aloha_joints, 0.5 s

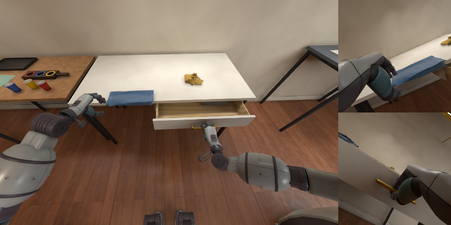R joints 45 60 -80 111 -66 -66 123, 586 -264 39, 76 1 -65, 65 -1 76, 0, tips 22 51 152, 31 64 155, 6 59 152. L joints 12 45 7 123 37 -42 23, 647 369 228, 45 -21 -87, -89 0 -46, 46, tips 21 -25 153, 30 -91 155, 6 -91 154. Torso joints 477. Base. Camera 194 -4 747, 60 -3 -80, -5 -100 0
[0.208, 0.779, 0.122, 2.146, 0.639, -0.727, 0.410, 0.39, 0.021, -0.025, 0.153, 0.030, -0.091, 0.155, 0.006, -0.091, 0.154, 0.777, 1.040, -1.399, 1.938, -1.148, -1.157, 2.147, 0.00, 0.022, 0.051, 0.152, 0.031, 0.064, 0.155, 0.006, 0.059, 0.152, 0.477, 0.000, 0.000, 0.000]

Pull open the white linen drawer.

[0.206, 0.779, 0.124, 2.150, 0.637, -0.729, 0.411, 0.39, 0.022, -0.025, 0.153, 0.030, -0.092, 0.155, 0.006, -0.091, 0.154, 0.624, 1.119, -1.473, 2.074, -1.298, -1.324, 2.155, 0.00, 0.026, 0.084, 0.136, 0.028, 0.038, 0.143, 0.007, 0.054, 0.148, 0.477, 0.000, 0.000, 0.000]
